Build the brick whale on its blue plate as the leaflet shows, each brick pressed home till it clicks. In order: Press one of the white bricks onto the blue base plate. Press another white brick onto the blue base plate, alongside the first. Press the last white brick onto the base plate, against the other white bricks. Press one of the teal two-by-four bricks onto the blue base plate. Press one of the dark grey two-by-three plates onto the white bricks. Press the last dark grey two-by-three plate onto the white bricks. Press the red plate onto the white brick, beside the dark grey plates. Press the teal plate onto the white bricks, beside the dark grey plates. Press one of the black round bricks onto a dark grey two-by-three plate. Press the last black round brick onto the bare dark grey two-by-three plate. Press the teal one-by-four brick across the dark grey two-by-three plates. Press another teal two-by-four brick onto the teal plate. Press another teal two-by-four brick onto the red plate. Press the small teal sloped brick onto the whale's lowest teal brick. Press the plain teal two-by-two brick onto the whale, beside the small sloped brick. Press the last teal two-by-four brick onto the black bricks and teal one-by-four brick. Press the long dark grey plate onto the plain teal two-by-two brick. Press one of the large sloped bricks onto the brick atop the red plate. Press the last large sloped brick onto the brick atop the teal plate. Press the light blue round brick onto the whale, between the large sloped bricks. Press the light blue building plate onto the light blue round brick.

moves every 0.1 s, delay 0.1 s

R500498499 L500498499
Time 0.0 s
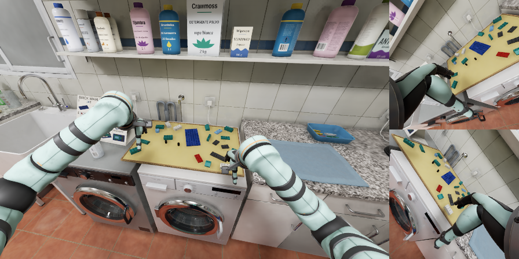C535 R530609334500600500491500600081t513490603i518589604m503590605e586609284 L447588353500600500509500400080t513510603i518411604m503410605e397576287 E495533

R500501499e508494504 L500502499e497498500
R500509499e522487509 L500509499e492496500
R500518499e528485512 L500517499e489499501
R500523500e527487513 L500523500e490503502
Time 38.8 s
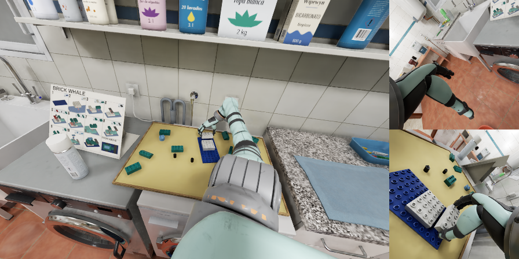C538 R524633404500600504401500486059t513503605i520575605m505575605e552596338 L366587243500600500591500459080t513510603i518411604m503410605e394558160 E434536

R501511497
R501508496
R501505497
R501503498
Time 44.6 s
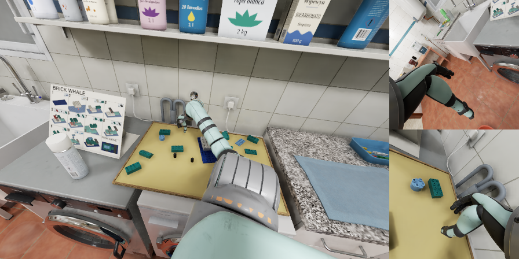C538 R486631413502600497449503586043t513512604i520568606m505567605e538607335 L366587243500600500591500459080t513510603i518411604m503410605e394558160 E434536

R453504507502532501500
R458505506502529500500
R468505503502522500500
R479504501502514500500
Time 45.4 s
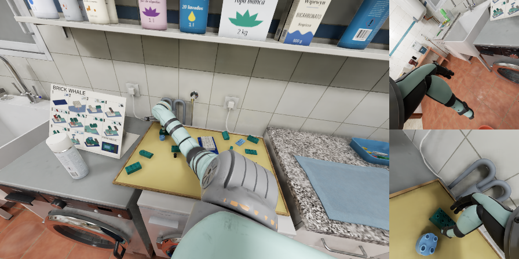C538 R462635417500600500502500600044t513511604i520568606m505567605e509607337 L367587243500600500591500459080t513510603i518411604m503410605e394558160 E434536

hold
hold
R501499499
hold
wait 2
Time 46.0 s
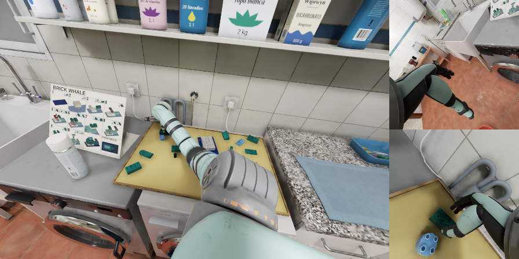C538 R462636417500600500501500600044t513511604i520568606m505567605e509607337 L367587243500600500591500459080t513510603i518411604m503410605e394558160 E434536

R501508498500501500500
R501516497
R501512498
hold
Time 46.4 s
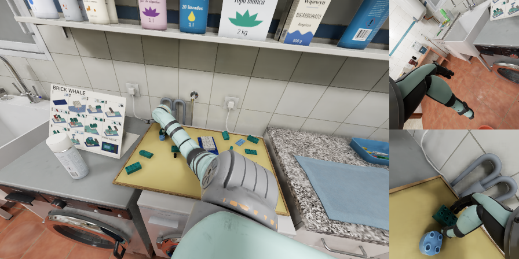C538 R463640416500600500502500600044t513511604i520568606m505567605e509608336 L366587243500600500591500459080t513510603i518411604m503410605e394558160 E434536

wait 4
R500497499
hold
hold
hold
R501499498t500505500i500495500m500495500
hold
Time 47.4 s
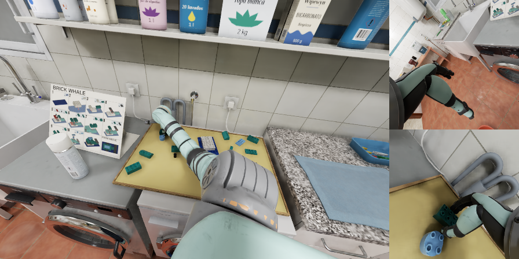C538 R463641417500600500502500600044t513511604i520568606m505567605e509608336 L366587243500600500591500459080t513510603i518411604m503410605e394558160 E434536

R501499499i500495500m500495500
Rt500504500i500494500m500495500
Rt500504500i500494500m500495500
Rt500504500i500494500m500495500
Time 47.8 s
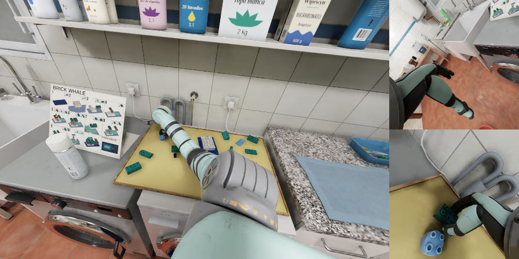C538 R463641417500600500502500600033t513516604i520562606m505562605e509608336 L366587243500600500591500459080t513510603i518411604m503410605e394558160 E434536

Rt500499500i500499500m500495500
R500496498t500504499i500497499m500498499
R501485498t501510498i499495499m500497498
R504474497500497500500t501516496i499493498m500496497
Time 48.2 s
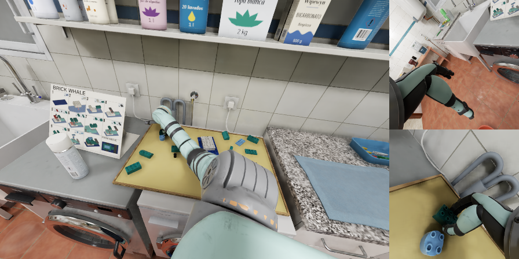C538 R463641416500600500502500600029t513516605i520558606m505558606e509608336 L366587243500600500591500459080t513510603i518411604m503410605e394558160 E434536

R517473488500487500500t501515497m500495498
R532476479500477500500i499492498m500494498
R541483474500471500500
R544490472500469500500
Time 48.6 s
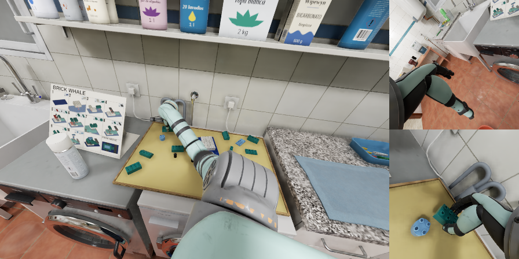C538 R470631412500600500484500599027t513519604i520558605m505558605e519611335 L367587243500600500591500459080t513510603i518411604m503410605e395558159 E434536

R544494472499468500500
R543496472499467499500
R543497472499467500500
R543497472499468500500
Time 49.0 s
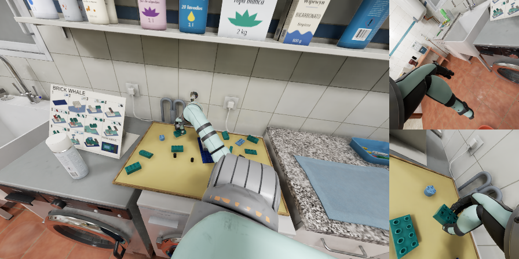C538 R488628400501600501440500580027t513518604i520558605m506558605e542612328 L366587243500600500591500459080t513510603i518411604m503410605e394558160 E434536

R544498472499468500500
R544500472499467500500e534491483
R544501472499468500500e529491484
R543503472499468500500e527489486
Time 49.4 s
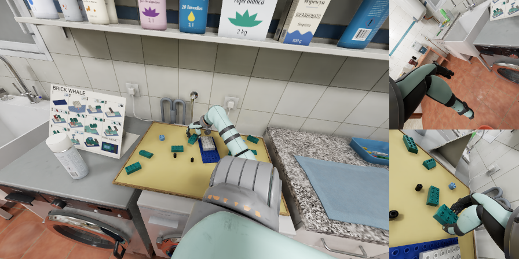C538 R507628389501600501410500543027t513518604i520558605m506558605e560609321 L366587243500600500591500459080t513510603i518411604m503410605e394558160 E434536

R540503474499470500500e524488489
R536503477499474500500
R527504483499480500500
R518504488499487500500
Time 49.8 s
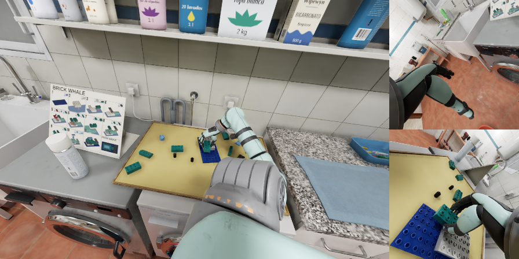C538 R524629378500600501400500500027t513518604i520558605m506558605e571604315 L366587243500600500591500459080t513510603i518411604m503410605e394558160 E434536

R509503493499493500500
hold
hold
R501498499
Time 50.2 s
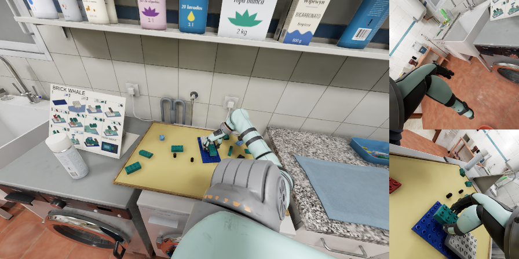C538 R528631375500600500401500487027t513518604i520558605m506558605e573603314 L366587243500600500591500459080t513510603i518411604m503410605e394558160 E434536

hold
R500501500499501499500
R498505500498501499500
R498509500498501499500
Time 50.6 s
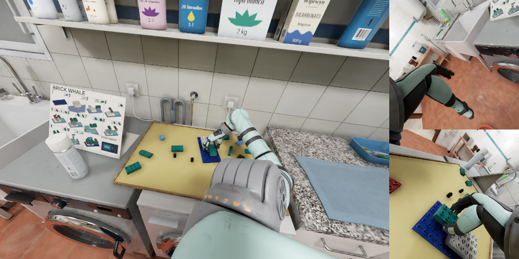C538 R528632375501600499401501488027t513518604i520558605m506558605e573602314 L366586243500600500591500459080t513510603i518411604m503410605e394558160 E434536

R500512501
R501511501
R500507500
R500504500500500500500
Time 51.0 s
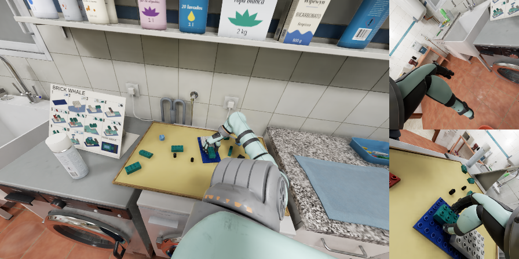C538 R528637376501600497401501489027t513518604i520558605m506558605e571604315 L366587243500600500591500459080t513510603i518411604m503410605e394558160 E434536

R500503500
hold
R499500499
hold
